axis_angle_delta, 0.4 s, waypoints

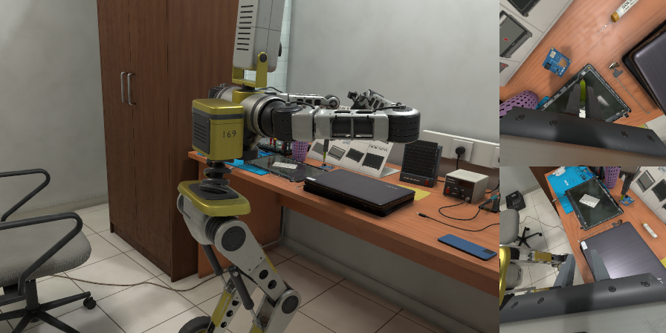R 379 -54 997, 0 71 -71, 100 0 0, 30. L 589 242 861, -1 2 -100, -67 -74 -1, 10. Base. Camera -632 -1185 1320, 48 83 -29, 87 -49 4

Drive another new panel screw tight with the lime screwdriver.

left position: -0.2 -0.1 0.0; gripper: 0.0
